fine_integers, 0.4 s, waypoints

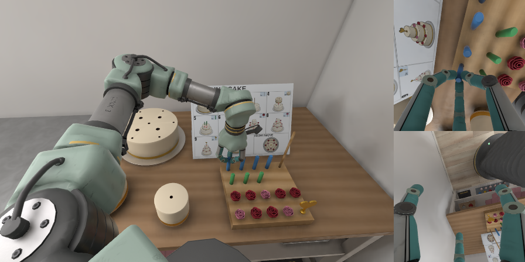R 385 -352 358, 0 0 -100, 0 100 0, 142, tips 0 -82 147, 71 41 147, -71 41 147. L 501 271 100, 9 5 -99, 1 -100 -5, 10, tips 0 12 147, 12 -7 147, -12 -7 147. Base. Head 42 40. Camera 88 56 606, 57 51 -64, 67 -74 0
38518,-35220,35775,18,31414,31,14210,0,-8182,14668,7069,4080,14674,-7070,4080,14674,50074,27128,9961,-30867,-119,-1418,1025,0,1192,14676,1197,-686,14703,-1185,-678,14691,0,0,0,7319,6966

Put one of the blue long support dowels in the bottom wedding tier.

38541,-35213,35770,18,31408,26,14210,0,-8180,14669,7068,4079,14675,-7068,4079,14675,50088,27159,11000,-30869,-129,-1416,0,0,-108,13976,-503,314,13603,515,322,13591,-2,-3,0,7291,6975
